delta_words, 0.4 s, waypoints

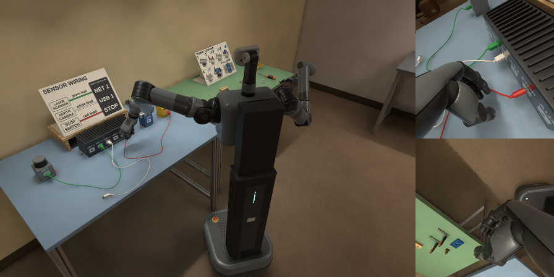R 516 871 1778, -83 27 50, 17 96 -24, 26, tips 17 25 124, 25 68 125, 6 68 125, -13 41 66. L -479 1001 1381, 0 95 33, 60 -26 75, 26, tips 17 -25 124, 25 -68 125, 6 -68 124, -13 -40 67. Base. Camera 1091, 0 60 80, 100 0 0

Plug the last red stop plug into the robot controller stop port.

R right 0 close 1t500500501i500500500m500500500r500500500 L left 38 down 13 away 24 tipaway 2 tipleft 2 close 1t500499500i500500500m500500500r500500500 B500500500
